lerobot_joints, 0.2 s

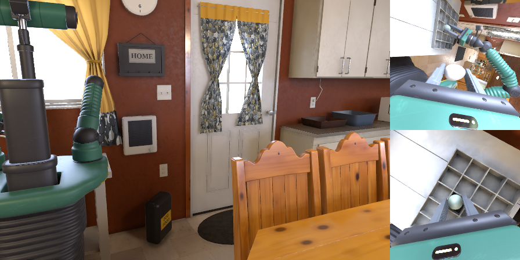R joints 22 34 25 115 0 21 133, 516 -151 784, 23 22 -95, 69 -72 0, 39. L joints 63 14 44 124 49 78 -43, 372 98 1006, 0 -88 -47, 1 -47 88, 54. Torso joints 522. Base. Camera -1234 -184 1307, 90 -39 -20, -40 -92 0
{"right_j1.pos": 22.3, "right_j2.pos": 33.8, "right_j3.pos": 24.7, "right_j4.pos": 114.6, "right_j5.pos": 0.5, "right_j6.pos": 21.2, "right_j7.pos": 132.8, "right_grip.pos": 36, "left_j1.pos": 63.1, "left_j2.pos": 13.8, "left_j3.pos": 44.0, "left_j4.pos": 124.2, "left_j5.pos": 49.3, "left_j6.pos": 78.3, "left_j7.pos": -43.0, "left_grip.pos": 49, "t1.pos": 522.3, "forward.pos": 0.0, "left.pos": 0.0, "turn_left.pos": 0.0}

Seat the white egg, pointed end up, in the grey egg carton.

{"right_j1.pos": 22.2, "right_j2.pos": 33.7, "right_j3.pos": 24.7, "right_j4.pos": 114.6, "right_j5.pos": 0.5, "right_j6.pos": 21.3, "right_j7.pos": 132.9, "right_grip.pos": 50, "left_j1.pos": 63.1, "left_j2.pos": 13.7, "left_j3.pos": 44.0, "left_j4.pos": 124.2, "left_j5.pos": 49.3, "left_j6.pos": 78.3, "left_j7.pos": -43.0, "left_grip.pos": 46, "t1.pos": 522.3, "forward.pos": 0.0, "left.pos": 0.2, "turn_left.pos": 0.0}
